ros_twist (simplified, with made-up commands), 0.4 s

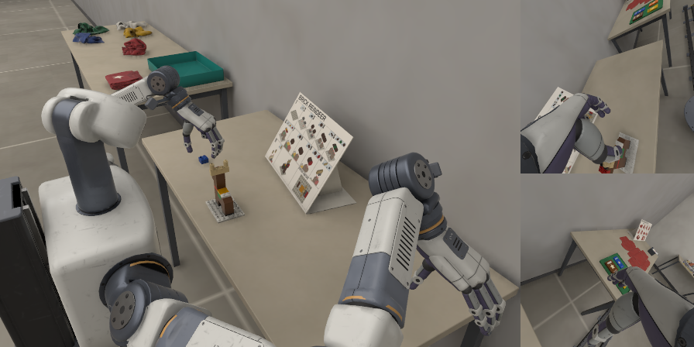R 498 -439 328, 0 0 -100, 42 -91 0, 96, tips 15 -12 123, 21 106 124, 4 106 125, -13 107 122, -28 104 102. L 367 309 283, 0 1 -100, -67 74 0, 64, tips 15 -7 124, 23 -86 125, 6 -86 125, -10 -41 66, -21 -39 59. Base. Camera 25 -700 853, 39 75 -53, 88 -48 -2

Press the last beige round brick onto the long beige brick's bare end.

right_twist: {linear: {x: 0.000, y: 0.000, z: 0.000}, angular: {x: 0.00, y: 0.00, z: 0.00}}
right_gripper: {position: 0.096}
right_thumb: {thumb_x: 0.000, thumb_y: 0.000, thumb_z: 0.000}
right_index: {index_x: 0.000, index_y: 0.000, index_z: 0.000}
right_middle: {middle_x: 0.000, middle_y: 0.000, middle_z: 0.000}
right_ring: {ring_x: 0.000, ring_y: 0.000, ring_z: 0.000}
right_little: {little_x: 0.000, little_y: 0.000, little_z: 0.000}
left_twist: {linear: {x: -0.008, y: -0.007, z: -0.006}, angular: {x: 0.00, y: 0.00, z: 0.00}}
left_gripper: {position: 0.064}
left_thumb: {thumb_x: 0.000, thumb_y: 0.000, thumb_z: 0.000}
left_index: {index_x: 0.000, index_y: 0.000, index_z: 0.000}
left_middle: {middle_x: 0.000, middle_y: 0.000, middle_z: 0.000}
left_ring: {ring_x: 0.000, ring_y: 0.000, ring_z: 0.000}
left_little: {little_x: 0.000, little_y: 0.000, little_z: 0.000}
cmd_vel: {linear: {x: 0.000, y: 0.000}, angular: {z: 0.000}}
